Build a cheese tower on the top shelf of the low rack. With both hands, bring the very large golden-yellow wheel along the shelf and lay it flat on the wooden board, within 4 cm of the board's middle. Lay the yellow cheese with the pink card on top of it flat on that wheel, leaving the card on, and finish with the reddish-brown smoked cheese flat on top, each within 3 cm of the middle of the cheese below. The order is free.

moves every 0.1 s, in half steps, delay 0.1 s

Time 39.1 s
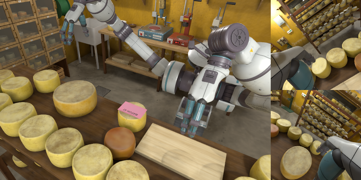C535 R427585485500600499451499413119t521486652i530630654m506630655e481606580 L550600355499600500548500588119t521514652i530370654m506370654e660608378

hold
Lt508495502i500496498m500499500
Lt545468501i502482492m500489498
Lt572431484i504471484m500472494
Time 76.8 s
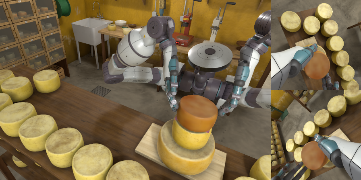C535 R557588387586534462451577458023t572628592i537664632m508679637e472633476 L566583376411544513463414534023t572372592i536334631m509324639e691606384

R478426512i500509492m499510491 L524426498i501490490m498491493
R476412516i500513489 L528412502i501491492m497488490
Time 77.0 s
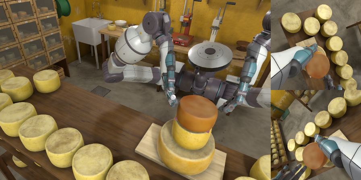C535 R555582388587533462452577457022t572628592i537661635m508679637e472631477 L569577376410542514465413534022t573372592i536332628m510328641e691604384

R475416529i501512490m499505494 L537416516i501495495m497488489
R477430545i501509491 L542430529m498491490e504466528
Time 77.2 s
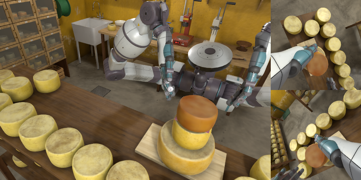C535 R552573390587533463453577457030t572628592i537669629m507687629e475625476 L572568376410542514465413534029t573372592i537325622m508320636e689600387

R482446549m500500499e502468527 L541448533i500498497e515474525
R486462544i500503495m500499500 L533462532i500497496e513484518
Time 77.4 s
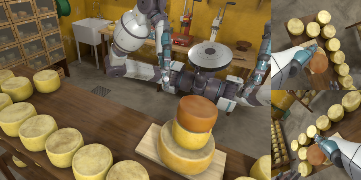C535 R549565394587533463453577457032t572628592i537675623m506686630e476621478 L577560379410542514465413534032t573372592i537325622m507314630e689597390

R491482524i500501498m500504494 L519482518i500497496
R496496504 L506496503i500497497
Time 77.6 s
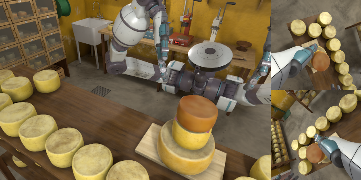C535 R548560400587533463453577457032t572628592i538677620m506684633e476618481 L581556383410542514465413535034t572372592i537324622m506311626e691595392

hold
hold
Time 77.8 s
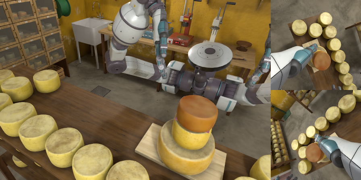C535 R547560401587532463453577457033t572628592i538677619m506685632e476618482 L582555383410542514465413535034t572372592i537325622m506311626e691594392

Rm500499500 Li501498498
Rm500504495 Li500500499
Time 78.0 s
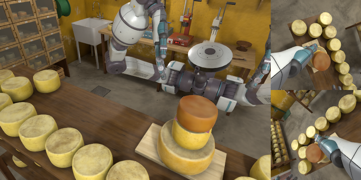C535 R547560400587532463453577457033t572628592i538678619m506686631e476618481 L581555382410542514465413534035t572372592i537322619m506311626e691595392

Li500500499
Li500499498
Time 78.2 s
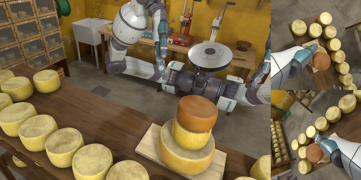C535 R547560401587532463453577457032t572628592i538678619m506683634e476618481 L582555383410542514465413534035t572372592i538322619m506311626e691595392

Li500498498
Rm500499500 L499500499
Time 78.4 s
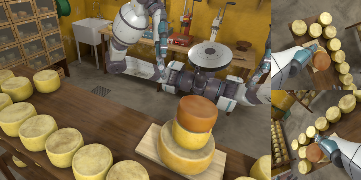C535 R547560401587532463453577457034t572628592i538678619m506686631e476618481 L581555383410542514465413534034t572372592i537324622m506311626e691594392

hold
Li500498497
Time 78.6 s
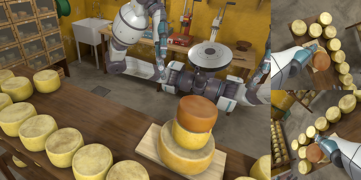C535 R547560400587532463453577457033t572628592i538678619m506686631e476618481 L581555383410542514465413534035t572372592i537323620m506311626e691594392

Rm500507492
Li500500499
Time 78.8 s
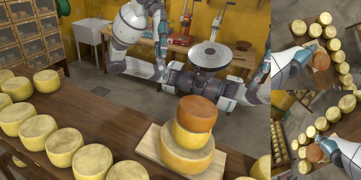C535 R547560401587532463453577457031t572628592i538678619m506682635e476618481 L581555383410542514465413534035t572372592i537322619m506311626e691594392

Li500501501
hold
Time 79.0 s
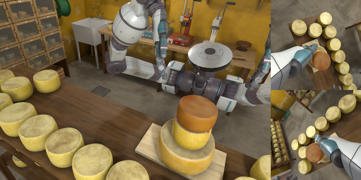C535 R547560401587532463453577457033t572628592i538678619m506686631e476618481 L581555383410542514465413534036t572372592i537321618m506311626e691594392

Rm500500499 Li500501501
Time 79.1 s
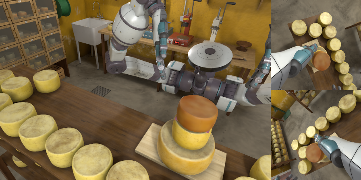C535 R547560401587532463453577457034t572628592i538678619m506687630e476618481 L581555383410542514465413534035t572372592i537322618m506311626e691594392

hold
Rm500499500
Rm500505493
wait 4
Rm500499500
Rm500504495
hold
hold
hold
Rm500499500
hold
hold
Rm500507492
done
